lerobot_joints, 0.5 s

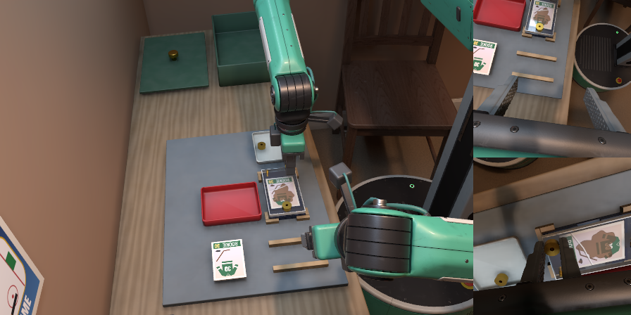R joints 74 -1 -105 83 -105 74 -84, 491 128 852, 0 0 -100, 14 99 0, 20. L joints 11 57 -2 98 -84 98 -78, 489 425 986, -3 -61 -79, -100 6 -1, 90. Torso joints 727. Camera 680 830 1603, -7 -71 -70, -99 15 -6
{"right_j1.pos": 74.2, "right_j2.pos": -0.8, "right_j3.pos": -105.5, "right_j4.pos": 82.6, "right_j5.pos": -104.8, "right_j6.pos": 73.5, "right_j7.pos": -84.1, "right_grip.pos": 18, "left_j1.pos": 10.8, "left_j2.pos": 56.6, "left_j3.pos": -1.5, "left_j4.pos": 98.4, "left_j5.pos": -84.2, "left_j6.pos": 97.9, "left_j7.pos": -78.1, "left_grip.pos": 82, "t1.pos": 727.1}

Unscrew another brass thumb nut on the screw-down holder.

{"right_j1.pos": 77.5, "right_j2.pos": -2.0, "right_j3.pos": -109.6, "right_j4.pos": 82.7, "right_j5.pos": -101.4, "right_j6.pos": 69.7, "right_j7.pos": -144.3, "right_grip.pos": 32, "left_j1.pos": 10.8, "left_j2.pos": 56.6, "left_j3.pos": -1.5, "left_j4.pos": 98.3, "left_j5.pos": -84.2, "left_j6.pos": 97.9, "left_j7.pos": -78.2, "left_grip.pos": 82, "t1.pos": 727.1}
